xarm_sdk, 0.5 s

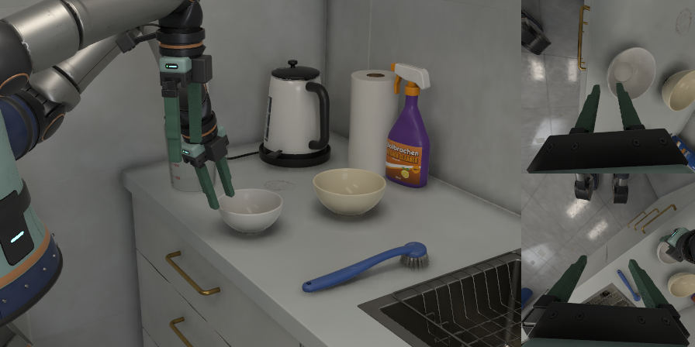R 405 70 1072, 0 0 -100, 0 100 0, 80. L 388 288 894, 16 27 -95, 48 82 31, 30. Camera 769 -901 1425, -23 90 -36, 97 24 -1
right.set_servo_cartesian([404.6, 70.5, 1072.0, 180.0, 0.0, 180.0])
right.set_gripper_position(850)
left.set_servo_cartesian([388.3, 288.2, 894.2, 161.9, 0.4, 149.9])
left.set_gripper_position(323)

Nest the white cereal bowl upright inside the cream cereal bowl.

right.set_servo_cartesian([404.7, 70.5, 1071.9, 180.0, 0.0, 180.0])
left.set_servo_cartesian([395.5, 299.9, 861.0, 161.8, 0.8, 149.9])
